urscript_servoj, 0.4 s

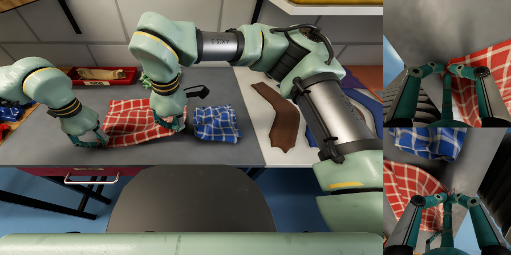R joints 99 5 -81 109 -125 122 82, 380 56 866, 9 -1 -100, -94 33 -9, 0, tips 0 -8 144, 4 7 143, -7 5 144. L joints 108 68 -107 129 -117 104 41, 367 319 791, 0 0 -100, 97 23 0, 12, tips 0 14 142, 13 -7 143, -11 -6 143. Torso joints 178. Base. Head 0 52. Camera 99 2 1207, 62 0 -78, 0 -100 0
servoj([1.7290, 0.0802, -1.4098, 1.8980, -2.1857, 2.1278, 1.4319]) # right
rq_move(255) # right
set_thumb([0.000, -0.008, 0.144]) # right
set_index([0.004, 0.007, 0.143]) # right
set_middle([-0.007, 0.005, 0.144]) # right
servoj([1.8893, 1.1797, -1.8631, 2.2510, -2.0472, 1.8106, 0.7107]) # left
rq_move(233) # left
set_thumb([0.000, 0.014, 0.142]) # left
set_index([0.013, -0.007, 0.143]) # left
set_middle([-0.011, -0.006, 0.143]) # left
set_torso([0.178])
set_base([0.000, 0.000, 0.0000])
set_head([-0.0015, 0.8990])

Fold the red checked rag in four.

servoj([1.7294, 0.0788, -1.4111, 1.8934, -2.1852, 2.1277, 1.4290]) # right
rq_move(213) # right
set_thumb([0.000, 0.013, 0.130]) # right
set_index([-0.020, -0.011, 0.121]) # right
set_middle([0.020, -0.012, 0.120]) # right
servoj([1.8835, 1.1816, -1.8666, 2.2487, -2.0482, 1.8070, 0.7077]) # left
rq_move(197) # left
set_thumb([0.000, 0.025, 0.147]) # left
set_index([0.021, -0.012, 0.147]) # left
set_middle([-0.020, -0.012, 0.147]) # left
set_base([0.000, 0.000, -0.0005])
